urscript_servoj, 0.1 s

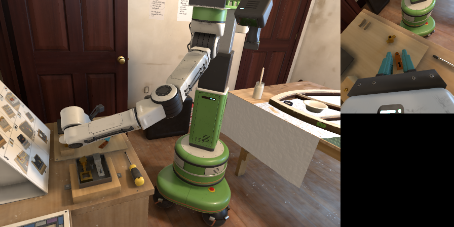R joints -1 67 100 58 -113 -96 -55, 647 -315 42, -72 3 -70, 4 100 0, 28. Torso joints 459. Base. Camera 1368 221 592, -85 -29 -43, -36 93 8
servoj([-0.0131, 1.1690, 1.7425, 1.0125, -1.9764, -1.6734, -0.9595])
rq_move(180)
set_torso([0.459])
set_base([0.000, 0.000, 0.0000])

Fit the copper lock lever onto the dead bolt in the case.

servoj([-0.0514, 1.1373, 1.7356, 1.0498, -1.9683, -1.6179, -1.0303])
set_base([0.000, 0.000, 0.0002])
